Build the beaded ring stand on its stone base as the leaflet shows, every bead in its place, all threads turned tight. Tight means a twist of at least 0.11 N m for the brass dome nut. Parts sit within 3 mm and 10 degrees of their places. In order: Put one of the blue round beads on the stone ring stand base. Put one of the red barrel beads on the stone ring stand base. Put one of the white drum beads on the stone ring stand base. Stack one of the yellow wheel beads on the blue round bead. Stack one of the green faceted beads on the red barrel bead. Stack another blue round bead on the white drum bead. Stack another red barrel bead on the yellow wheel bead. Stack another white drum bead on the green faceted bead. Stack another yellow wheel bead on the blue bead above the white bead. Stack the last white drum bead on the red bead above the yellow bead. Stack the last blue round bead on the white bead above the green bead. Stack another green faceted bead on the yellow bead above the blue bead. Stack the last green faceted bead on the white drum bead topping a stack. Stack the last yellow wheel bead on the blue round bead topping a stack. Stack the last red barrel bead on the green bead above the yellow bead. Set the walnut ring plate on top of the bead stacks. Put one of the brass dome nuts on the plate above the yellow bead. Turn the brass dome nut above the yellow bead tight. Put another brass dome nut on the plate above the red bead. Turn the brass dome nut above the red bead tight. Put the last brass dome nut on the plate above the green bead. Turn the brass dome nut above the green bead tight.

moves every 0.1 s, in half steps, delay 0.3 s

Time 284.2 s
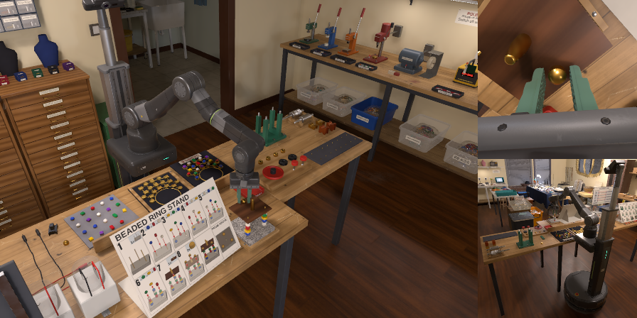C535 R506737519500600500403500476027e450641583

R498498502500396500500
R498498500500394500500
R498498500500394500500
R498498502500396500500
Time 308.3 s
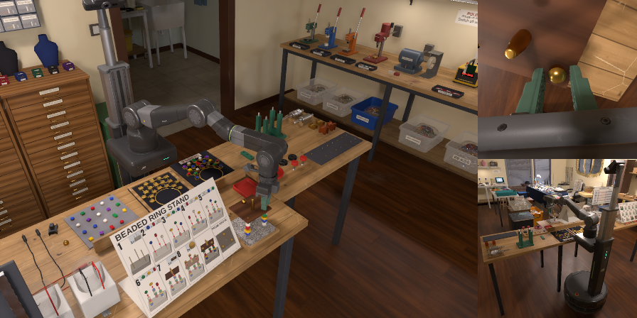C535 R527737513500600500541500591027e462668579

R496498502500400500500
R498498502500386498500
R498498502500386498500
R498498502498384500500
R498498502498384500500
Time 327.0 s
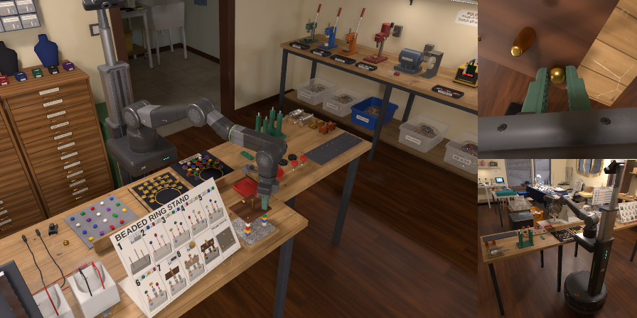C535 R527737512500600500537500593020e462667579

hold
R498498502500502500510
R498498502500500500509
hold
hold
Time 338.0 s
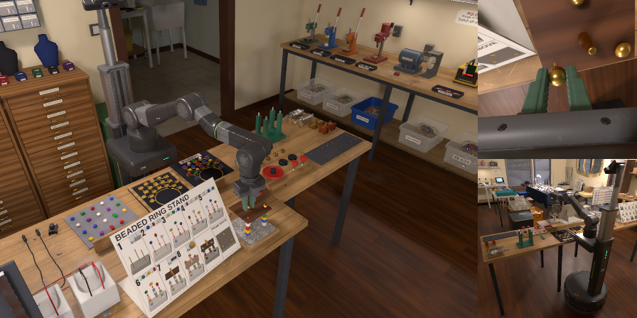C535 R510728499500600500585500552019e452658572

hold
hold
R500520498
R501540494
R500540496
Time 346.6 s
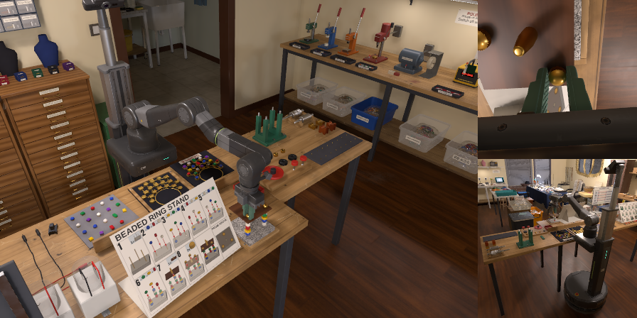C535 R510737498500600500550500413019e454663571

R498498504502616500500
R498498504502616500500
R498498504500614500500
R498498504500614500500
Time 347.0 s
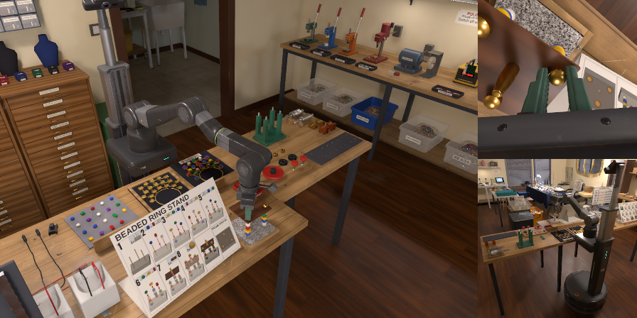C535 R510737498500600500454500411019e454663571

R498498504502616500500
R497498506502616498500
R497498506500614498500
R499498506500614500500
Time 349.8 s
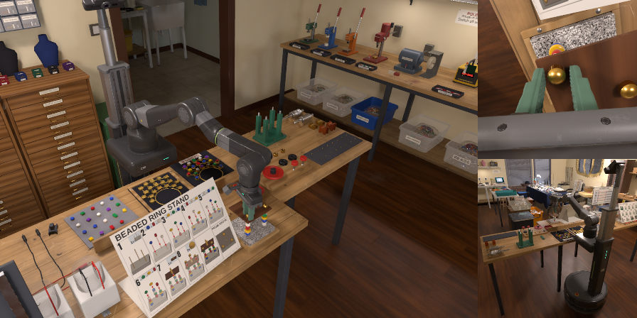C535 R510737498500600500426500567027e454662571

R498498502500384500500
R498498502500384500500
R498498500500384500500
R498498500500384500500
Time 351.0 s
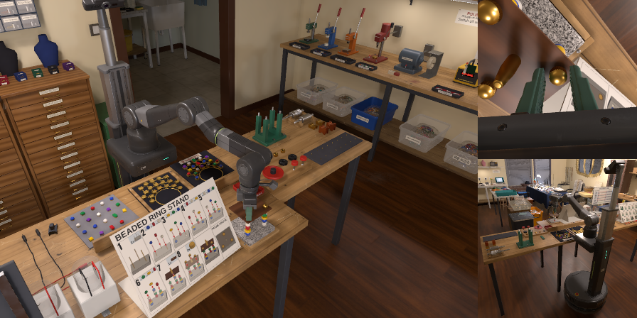C535 R510737498500600500536500407027e454663571

R498498502498384500500
R498496502500384500500
R498498502500384500500
R498500502500384500500
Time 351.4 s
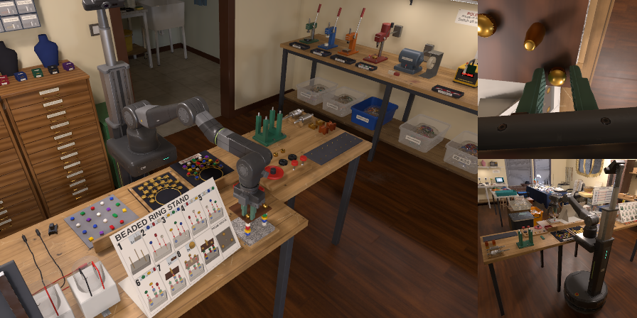C535 R510737498500600500595500470027e453662571

R498498502500394500486
R498498502500434500500
hold
hold
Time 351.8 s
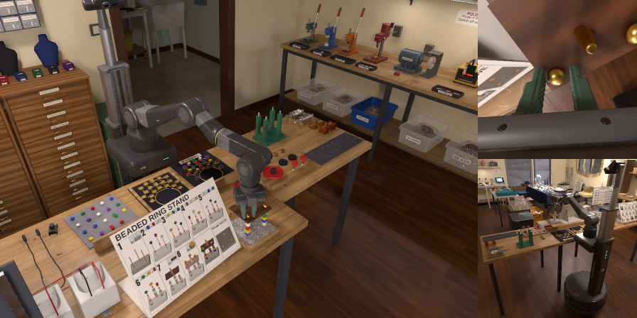C535 R510737498500600500590500543027e454663571

hold
hold
R500498502498508500500
R500498502498548500500
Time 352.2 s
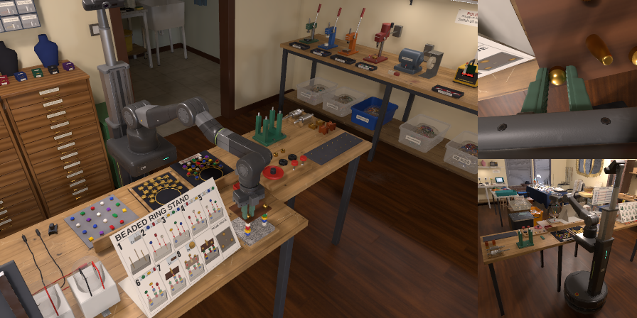C535 R510737498500600500586500552020e454663570

R500498502500592500500
R500498502500612498500
R500498502500616498500
R500498502500616500500
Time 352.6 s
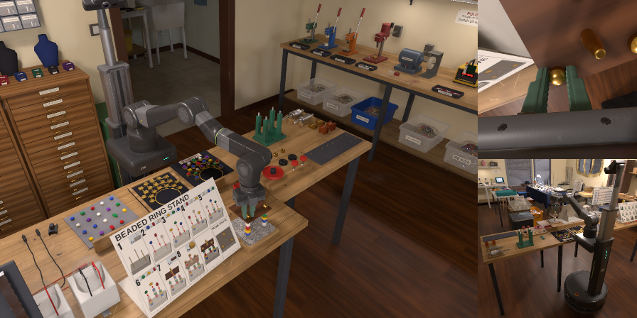C535 R510737498500600500598500518020e454663571

R500498502500616500500
R500498502500616500500
R498498502500616498500
R498498502500616498500
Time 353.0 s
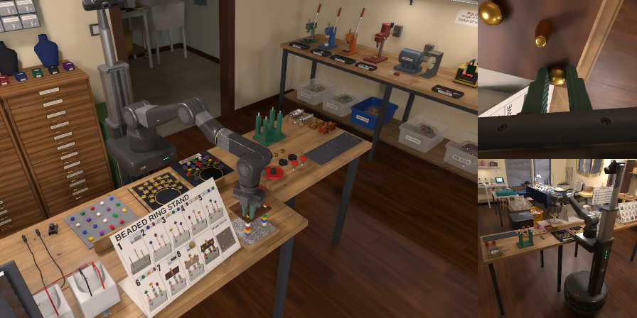C535 R510737498500600500568500426020e454663571

R498498502500616500500
R498498504500614500500
R498498504500614500500
R498498504502616500500
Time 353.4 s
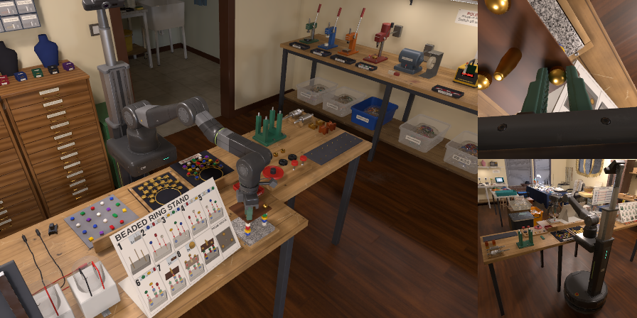C535 R510737498500600499496499400020e454663571

R498498504502616498500
R498498504500614498500
R500498504500614500500
R500498504502616500500
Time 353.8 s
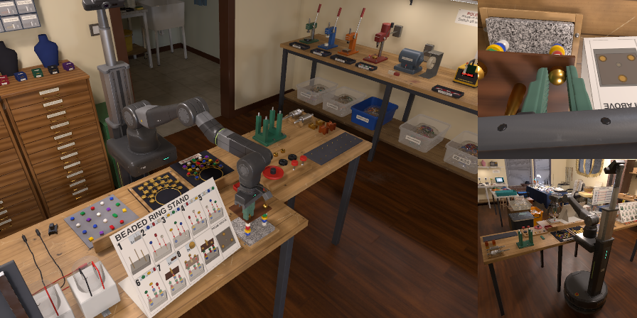C535 R510737498500600500420500440020e454663571

R500498504500616498500
R500498504500614498500
R500498504500614498500
R500498504500616498500
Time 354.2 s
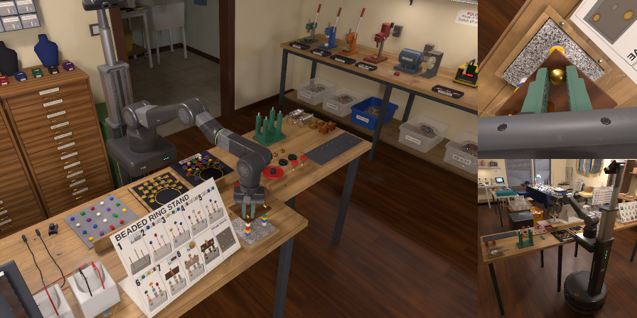C535 R510737498500600499403500525020e454663571

R500498504500616500500
R500498504500614498500
R502498504500614498500
R502498504500616498500
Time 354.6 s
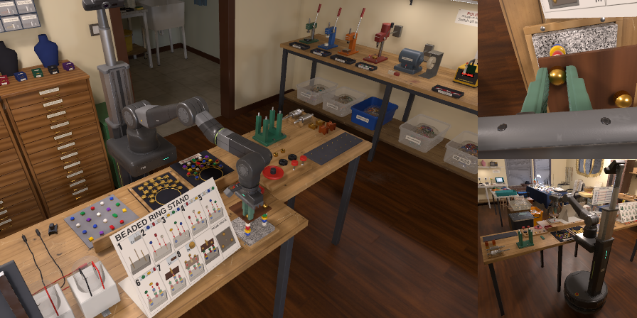C535 R510737498500600499458500591020e454663571

R502498504500608500510
R502498502500568500508
R500498502500524498500
R500498502500504498500
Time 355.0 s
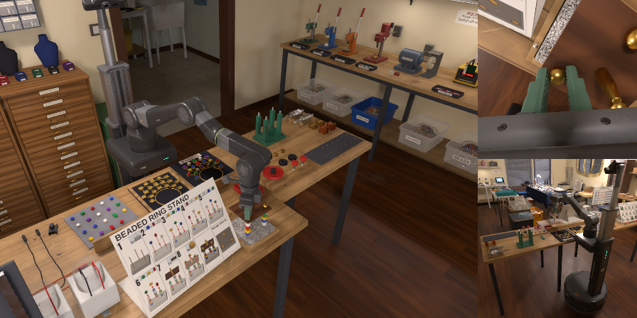C535 R510737498500600500542501591020e454663571

hold
R498498502500500500500
hold
hold
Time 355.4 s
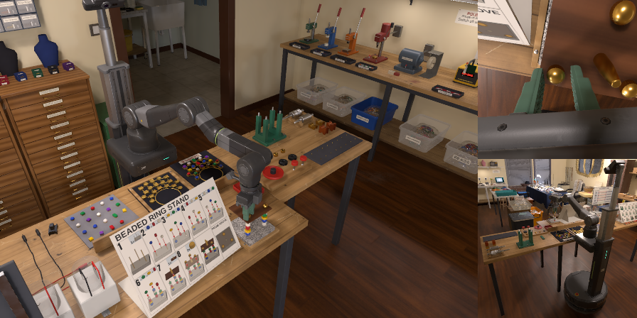C535 R510737498500600500552500586028e454663571

hold
R498498502500454500500
R498498502500408500500
R498498502500394500500
R498498502500394500500
R498498502500392500500
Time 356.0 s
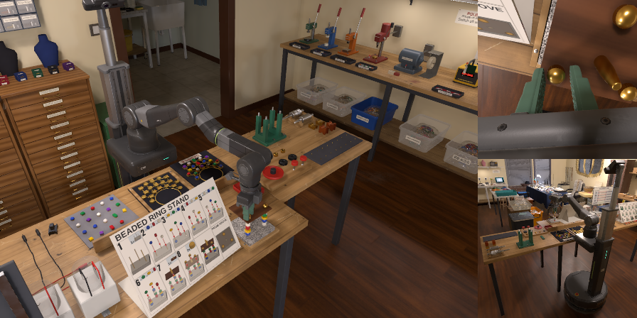C535 R510737498500600500529500596028e454663571

R498498502500392500500
R498498502500394500500
R498498502500394500500
R498498502500392500500
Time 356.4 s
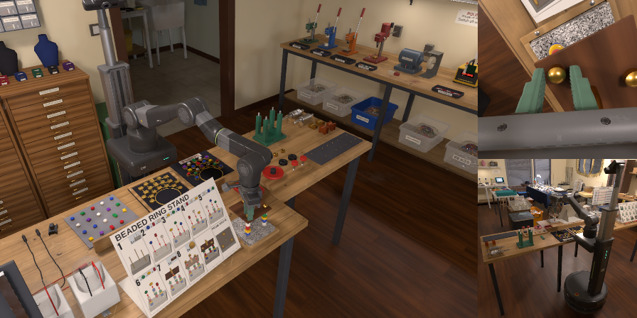C535 R510737498500600500449500586028e454663571

R498498502500392500500
R498498502500392500500
R498498502500392500500
R498500502500394500500
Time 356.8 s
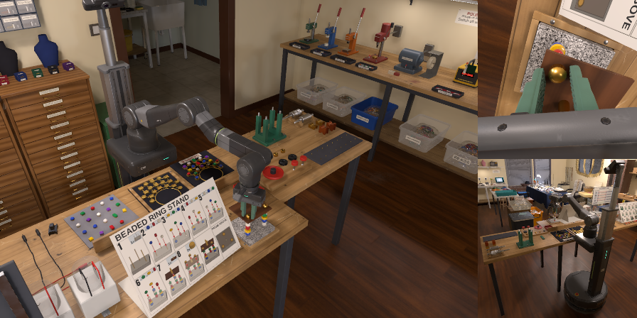C535 R510737498500600500401500511028e454663571

R498500502500394500500
R498498502500392500500
R498498502500392500500
R498498500500394500500
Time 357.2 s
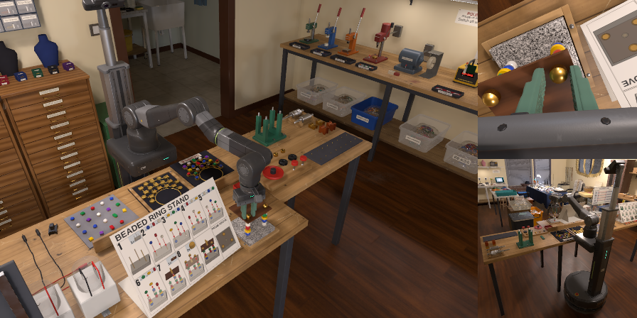C535 R510737498500600500418500442028e454663571

R498498500500394500500
R498498502498392500500
R498498502498392500500
R498496502500394500500
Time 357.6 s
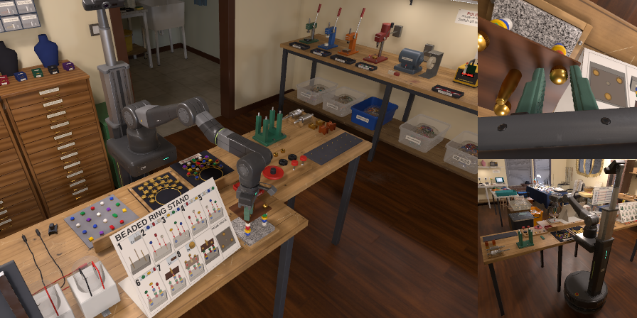C535 R510737498500600500488500401028e454663570

R498500502500394500500
R498500502500392500500
R498498502500392500500
R498498502500392500500
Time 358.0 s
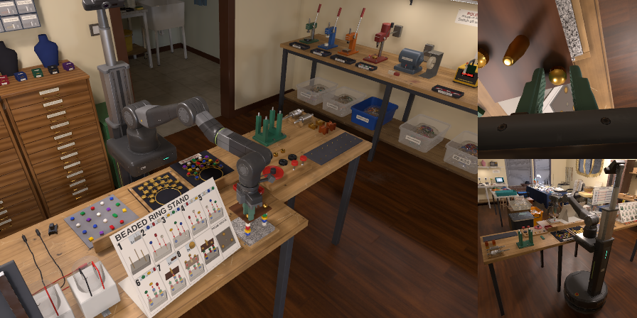C535 R510737498500600500565500424028e454663571

R498498502500394500500
R498498502500394500500
R498498502498400500486
R498498502498438498500
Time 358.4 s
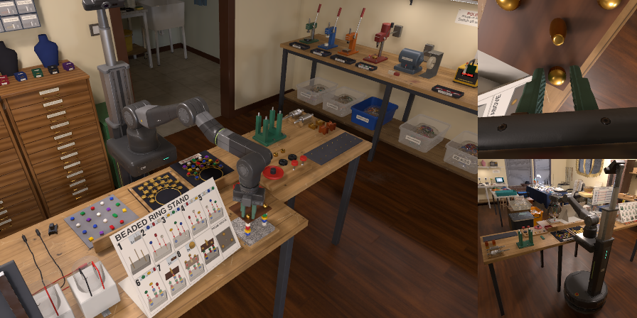C535 R510737498500600500600500497028e454663571

hold
R498498500500498500500
hold
R500498502500500500500
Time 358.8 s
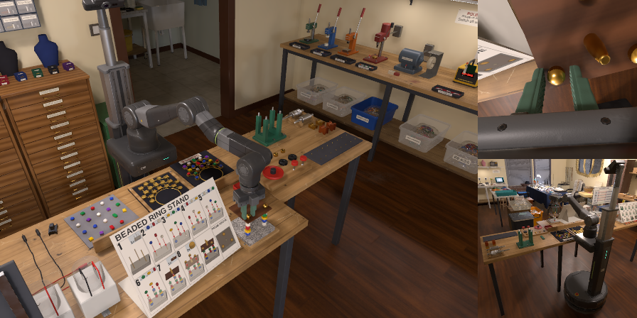C535 R510737498500600499585500552021e453662571

R500498502500508500500
R500498502500550500500
R500498502500594500500
R500498502500612500500
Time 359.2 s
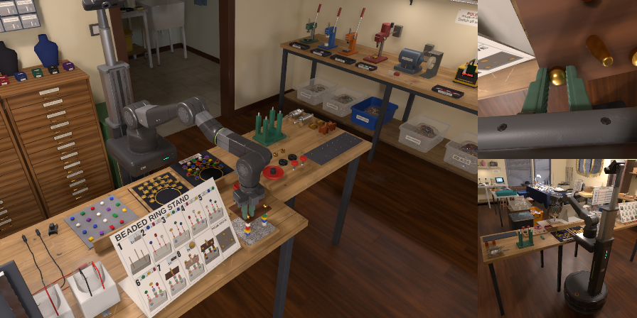C535 R510737498500600500586500551019e453662571

R500498502500616500500
R500498502500616500500
R500498502500616500500
R498498502500614500500
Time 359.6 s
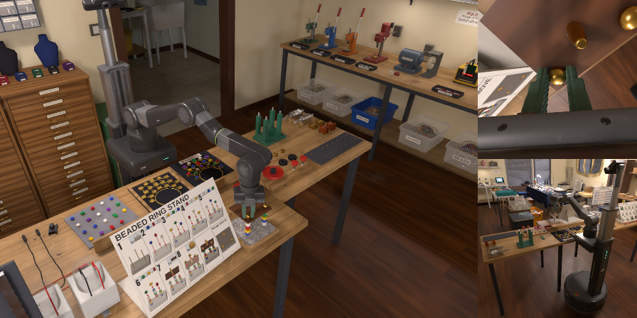C535 R510737498500600500596500474019e454663571

R498498502500614500500
R498498502500616500500
R498498502500616500500
R498498504500614500500
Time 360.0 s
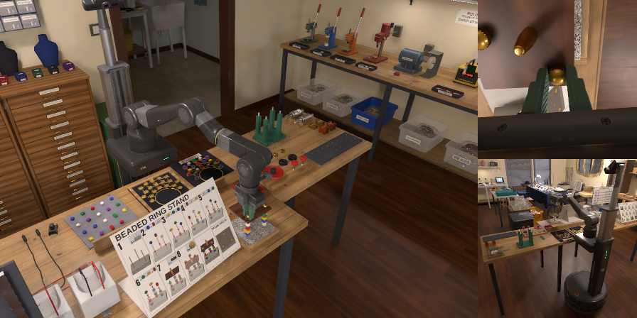C535 R510737498500600500550500414019e454663571

R498498504500614500500
R498498504500616500500
R498498504500616500500
R498498504500616500500
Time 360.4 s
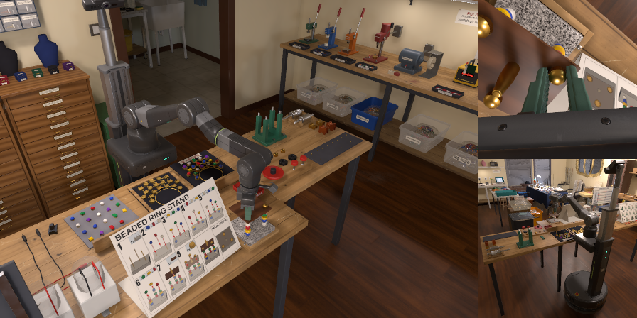C535 R510737498500600500465500406019e454663571

R498498504500614500500
R499498506500614500500
R499498506500616498500
R499498506500616498500
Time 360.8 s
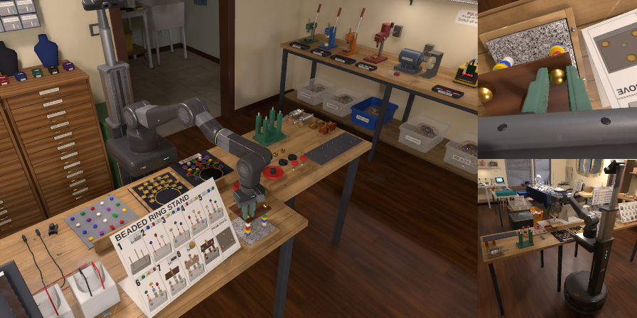C535 R510737498500600500405500469019e454663571

R500498504502614498500
R500498504502614498500
R500496504500616500500
R502496504500616500500
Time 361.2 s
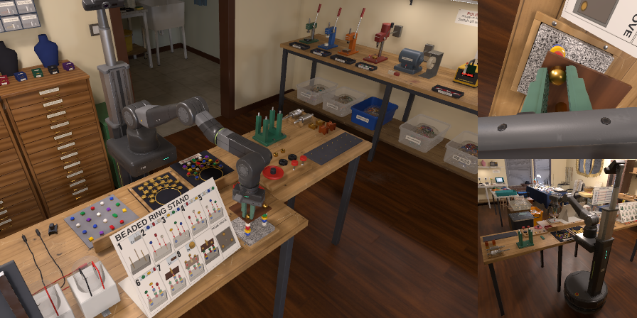C535 R510737498500600499416500555019e453663571

R502496504500614498500
R502496504500614498500
R502496504500608498510
R502496502500568500508
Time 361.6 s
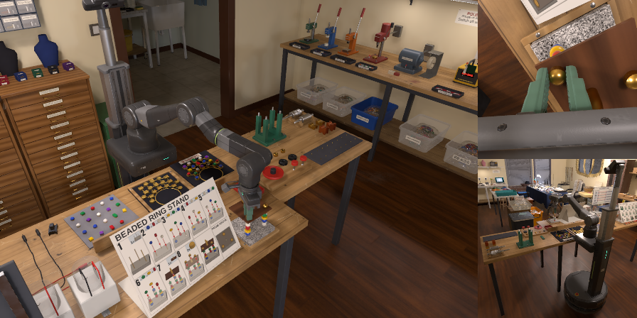C535 R509737498500600500490500599019e454663571

R502496502500524500500
hold
R502496502498500498500
R498498502
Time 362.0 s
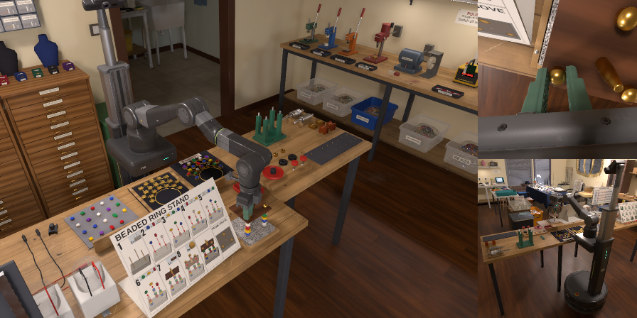C535 R509737498499600500551500586019e454663570

hold
hold
hold
R498500502500456500500
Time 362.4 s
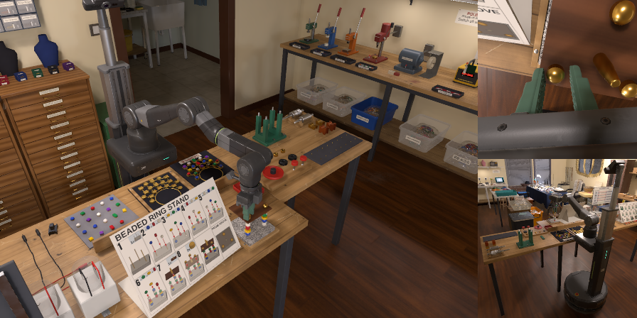C535 R510737498500600499551500586027e454662571

R498498502500410500500
R498498502500396500500
R498498502500394500500
R498498502500394500500
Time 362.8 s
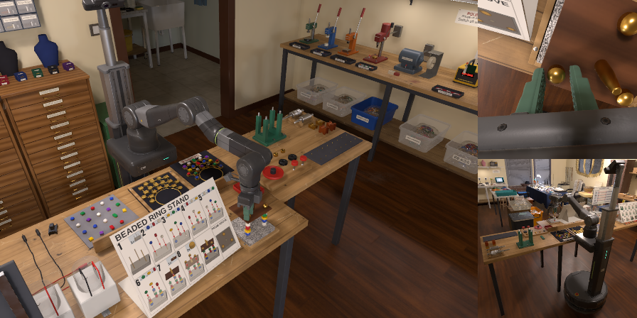C535 R510737498500600500520500598027e454662571

R498498502500396500500
R498498502500396500500
R498498502500394500500
R498498502500394500500
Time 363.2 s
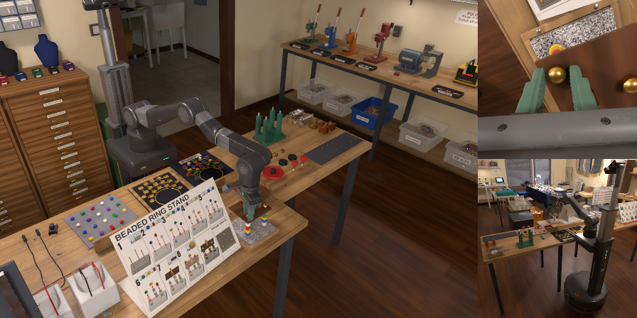C535 R510737498500600500442500582027e453662571

R498498502500396500500
R498498502500396500500
R498498502500394500500
R498498502498394500500
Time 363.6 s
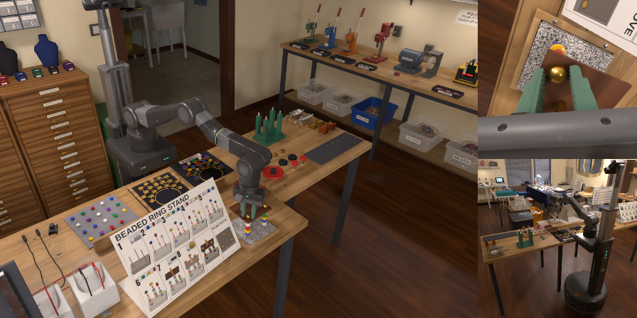C535 R510737498500600500400500504027e453663571

R498498502498396500500
R498498502500396500500
R498500502500394500500
R498500502500394500500
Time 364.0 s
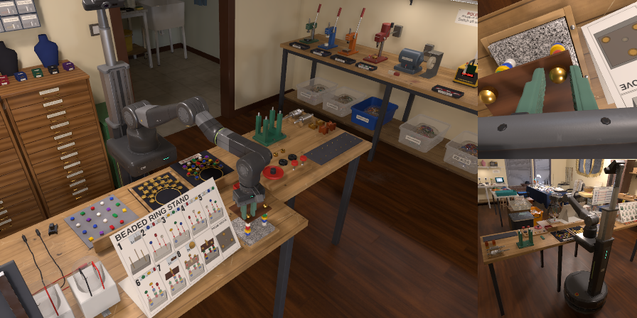C535 R510737498500600500422500438027e453662571

R498498502500396500500
R498498502500396500500
R498498500498394500500
R498498500498394500500
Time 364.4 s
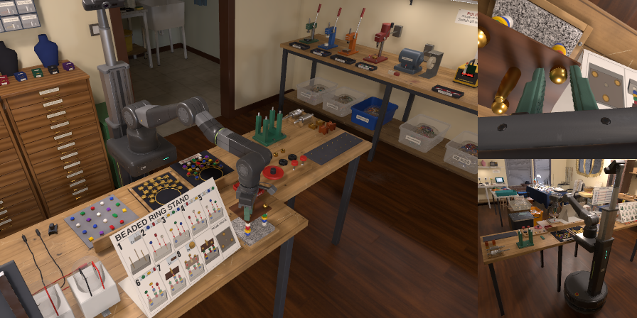C535 R510737498500600500491500400027e453663571

R500498502500402500473
R500498502500440500500
R498498502
hold
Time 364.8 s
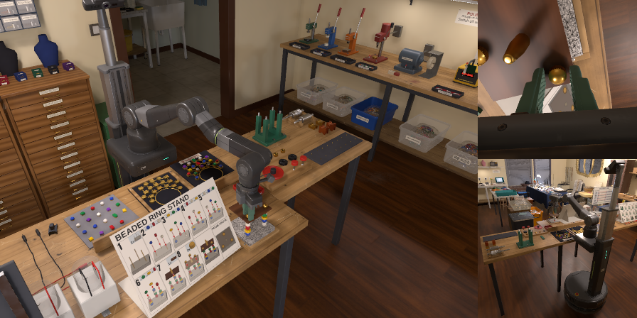C535 R510737498500600500565500424027e454663570

R498498502500500500500
hold
R498498502500508500500
R498498502500548500500
R498498502500592500500
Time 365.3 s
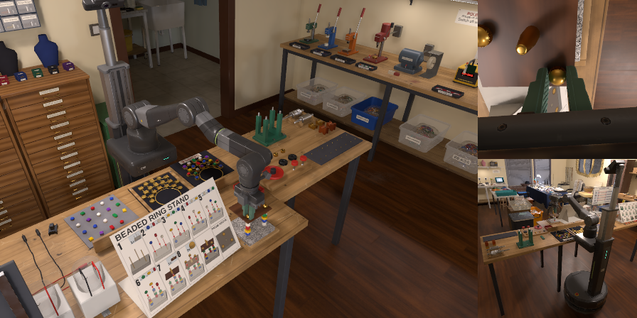C535 R510737498500600500571500430019e454663571

R498498502500610500500
R498498502500612500500
R498496504500612500500
R498496504500612500500
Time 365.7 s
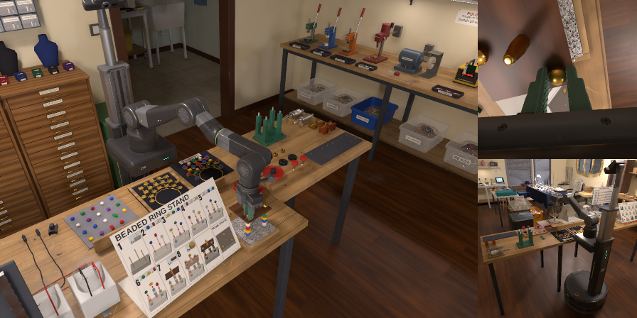C535 R510737498500600500531500405019e454663571

R498496504500614500500
R498496504500614500500
R498496504500612500500
R497496506500612500500
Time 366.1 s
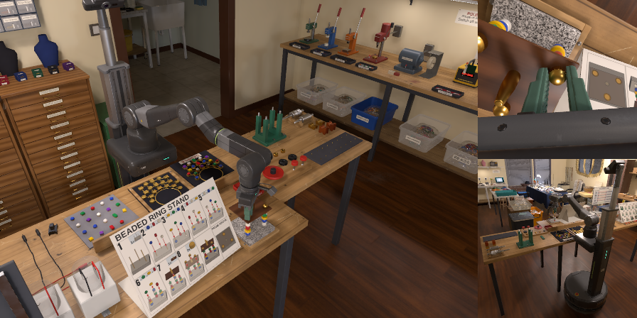C535 R510737498500600500447500415019e454663571

R497496506500612500500
R499496506500612498500
R499496506500614498500
R500496504502614498500
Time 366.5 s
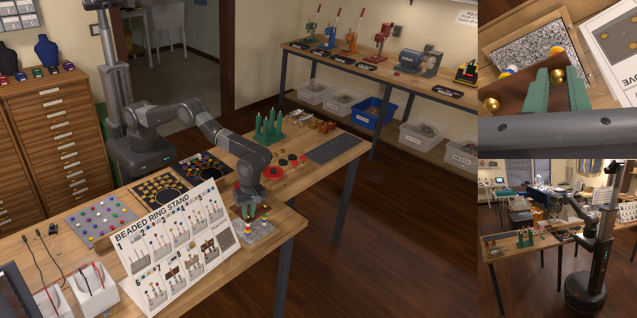C535 R510737498500600499401500485019e453663571

R500496502502614498500
R500496502500614500500
R498496502500614500500
R498498502500614500500
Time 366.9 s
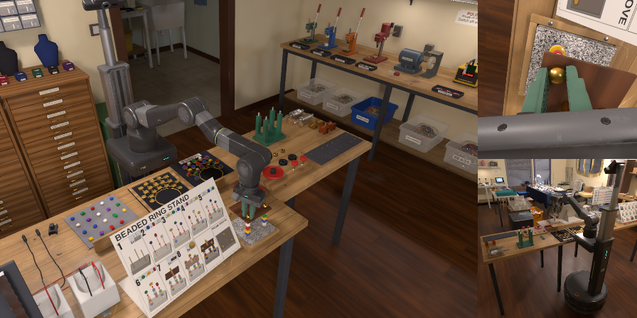C535 R510737498500600500425500566020e454663571

R496498502500614500500
R498498504500606500500
R498498504500566500500
R498498504500524500500
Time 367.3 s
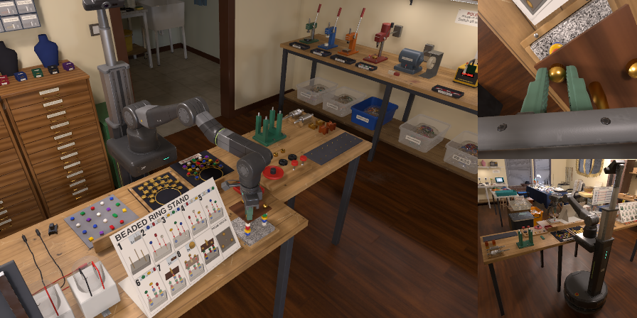C535 R510737498500600500502500600020e454663571

hold
hold
R498498504500512500500
R498498504500522500500
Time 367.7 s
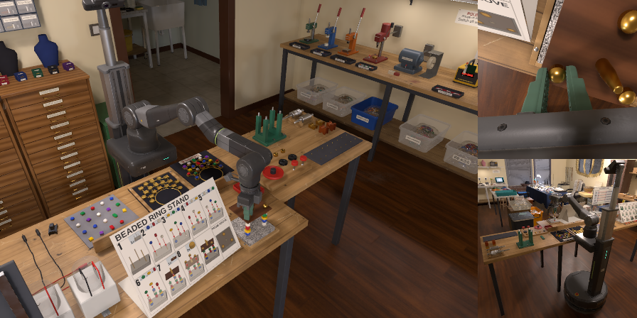C535 R510737498500600500542500591019e453663571

R500498504500516500500
hold
hold
R500498504500502500510
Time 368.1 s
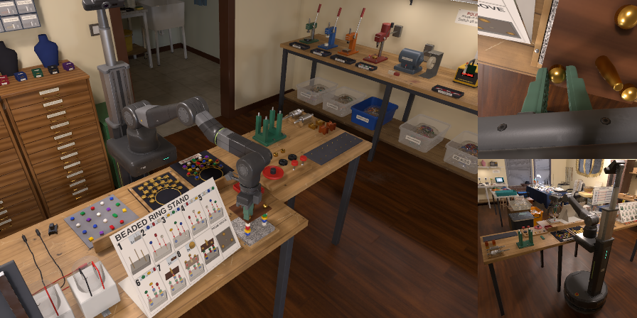C535 R510737498500600499550500587020e453662571

R500498504500502500509
hold
hold
hold
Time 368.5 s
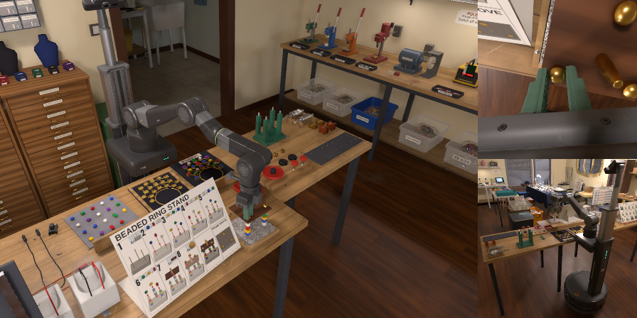C535 R510737498500600499552501586019e454662571

hold
R496494500
R496472500
R498446504500498500532
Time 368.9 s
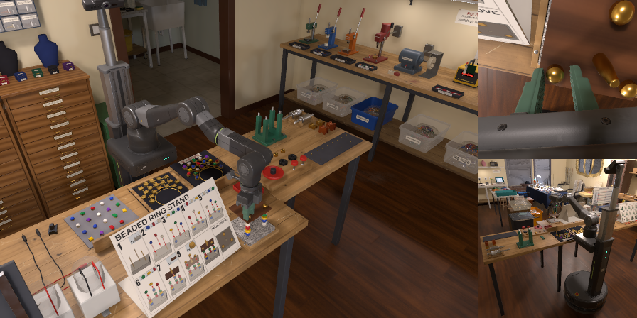C535 R510737498500600499552501586028e454662571

R499422510500496500500
R497410524500488500500
R498428556500458500500
R498454590500428500500
